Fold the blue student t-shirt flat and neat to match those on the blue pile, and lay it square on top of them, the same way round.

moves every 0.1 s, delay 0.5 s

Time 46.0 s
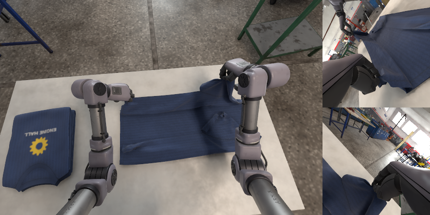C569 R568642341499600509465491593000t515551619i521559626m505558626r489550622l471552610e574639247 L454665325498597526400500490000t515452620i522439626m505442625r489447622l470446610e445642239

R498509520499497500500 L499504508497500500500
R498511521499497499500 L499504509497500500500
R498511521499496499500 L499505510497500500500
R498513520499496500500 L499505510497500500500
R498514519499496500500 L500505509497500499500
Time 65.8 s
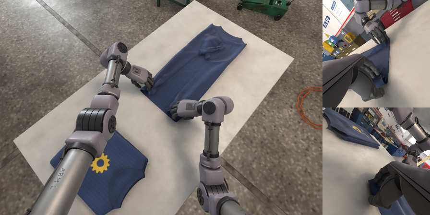C569 R522674305486599505402486516036t515522624i523573625m505572625r487573622l467573610e544650225 L476674346514599501404514523036t515479625i523428625m505427626r487427622l467427610e451607279

L500502499
hold
R499503500r500497500l500498500 L501503498t499500500m500501500r500502500l500502500
R498503500t500508499i500496500m500498500r501494500l501495500 L502503498t500493499i500503500m500502499r501506500l501505500
Rt501519496i499490498m500495499 L502502498t501483496i499508499m500505499l501505500
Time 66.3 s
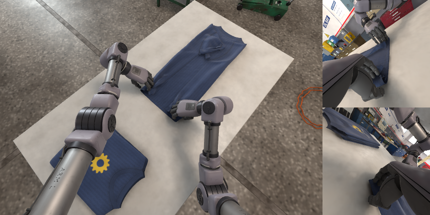C569 R522674305487599505402486516036t515521624i523573625m505572625r487573622l467573610e544650225 L476674347514599501404514523035t516478625i523428625m505427626r487427622l467427610e451606279

R497502499t503533489i499483495m500491497l501496500 L503502498t502469490i499515496m500509497
Rt503529489i499484495m500490497r500496500l501496500 Lt503471488i499516495m500510497r500503500l501503500
R498500501t503527486i499483494m500489497r500495500l501495500 L502502499t503471486i499518494m500511497r500504500l501504500
R498501501t502518491m500492498r500495500 L502501499t503482490i499514495m500509498r500504500l501504500
R497503500i499485496m500494499r500495500l501496500 L503501499t503483491i499515495m500508498r500504500l501504500
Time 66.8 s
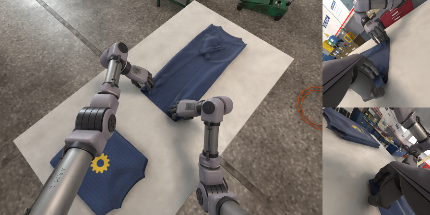C569 R522674305487599505402486516032t515524624i523571625m505571625r487569622l467570610e544650225 L476674347514599501404513523031t515475624i523429625m505429625r487431622l467430610e452607279

R497504500t503518490i499483494m500493498r500496500l501496500 L503502499t503482490i499518494m500508498r500504500l501504500
R497503500t503518490i499483494m500493498r500496500l501496500 L503502499t503483491r500504500l501504500
R497503500t503520489i499482494m500492498r500496500l501496500 L502502499t503481489i498519493m500508497r500503500l501504500
R497503499i499482493 L502502498t504480489i498519493r500503500l501503500
Rt504522487i498481492m500492497r500497500l501497500 L502503498t504479488i498520492m500508497
